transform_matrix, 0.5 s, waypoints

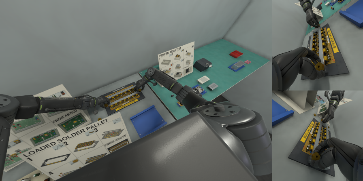R 517 -239 850, 0 0 -100, 14 99 0, 22, tips 13 21 105, 21 56 106, 5 56 106, -8 34 56, -18 33 50. L 493 62 850, 0 0 -100, -47 88 0, 25, tips 13 -19 105, 20 -57 105, 5 -56 105, -8 -35 47, -18 -35 43. Base. Camera 120 -30 1499, 52 -23 -83, -40 -92 0
right matrix: -0.990 0.141 0.004 0.517 0.141 0.990 0.002 -0.239 -0.004 0.002 -1.000 0.850; gripper: 0.022; thumb: 0.013 0.021 0.105; index: 0.021 0.056 0.106; middle: 0.005 0.056 0.106; ring: -0.008 0.034 0.056; little: -0.018 0.033 0.050
left matrix: -0.882 -0.472 0.000 0.493 -0.472 0.882 -0.002 0.062 0.001 -0.001 -1.000 0.850; gripper: 0.025; thumb: 0.013 -0.019 0.105; index: 0.020 -0.057 0.105; middle: 0.005 -0.056 0.105; ring: -0.008 -0.035 0.047; little: -0.018 -0.035 0.043
base: 0.000 0.000 0.000

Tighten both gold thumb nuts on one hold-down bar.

right matrix: -0.628 0.778 -0.005 0.515 0.778 0.628 -0.004 -0.240 0.000 -0.006 -1.000 0.850; gripper: 0.005; thumb: 0.014 0.033 0.101; index: 0.019 0.051 0.103; middle: 0.005 0.050 0.103; ring: -0.008 0.034 0.051; little: -0.017 0.033 0.047
left matrix: 0.032 -0.999 0.001 0.491 -0.999 -0.032 -0.006 0.063 0.007 0.000 -1.000 0.850; gripper: 0.033; thumb: 0.013 -0.016 0.104; index: 0.020 -0.062 0.105; middle: 0.005 -0.061 0.105; ring: -0.008 -0.034 0.053; little: -0.018 -0.034 0.047
